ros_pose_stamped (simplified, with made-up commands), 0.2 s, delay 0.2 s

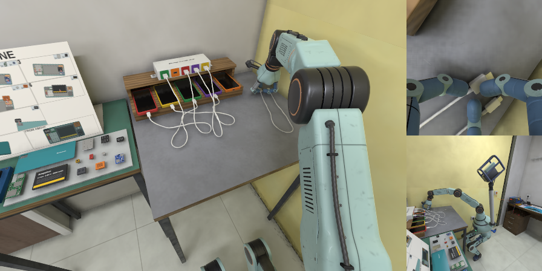R 654 -335 12, 34 -14 -93, 11 -98 19, 17, tips 0 -17 133, 14 8 133, -15 9 133. Base. Head -22 47. Camera 97 179 466, 63 -26 -73, -38 -92 0
pose: {position: {x: 0.6541, y: -0.3347, z: 0.0117}, orientation: {x: 0.980, y: 0.071, z: 0.165, w: 0.082}}
gripper: {position: 0.0172}
thumb: {thumb_x: 0.0000, thumb_y: -0.0167, thumb_z: 0.1328}
index: {index_x: 0.0140, index_y: 0.0080, index_z: 0.1330}
middle: {middle_x: -0.0147, middle_y: 0.0086, middle_z: 0.1330}
base: {forward: 0.0000, left: 0.0000, turn_left: 0.000}
head: {pan: -0.391, tilt: 0.817}

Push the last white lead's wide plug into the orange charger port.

pose: {position: {x: 0.6541, y: -0.3345, z: 0.0023}, orientation: {x: 0.980, y: 0.071, z: 0.166, w: 0.083}}
gripper: {position: 0.0113}
thumb: {thumb_x: 0.0000, thumb_y: -0.0107, thumb_z: 0.1328}
index: {index_x: 0.0099, index_y: 0.0058, index_z: 0.1326}
middle: {middle_x: -0.0097, middle_y: 0.0056, middle_z: 0.1329}
